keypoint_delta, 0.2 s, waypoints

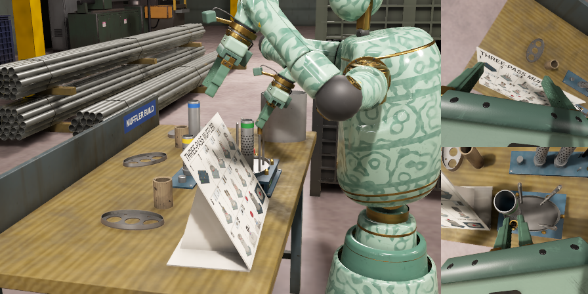R 115 396 1643, -49 87 -3, -7 0 100, 13. L -27 214 1251, -52 85 -4, -8 0 100, 110. Base. Camera 602, 0 28 96, 100 1 0

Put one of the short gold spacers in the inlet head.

R500532501500499504501499495 L500500500 B500500500
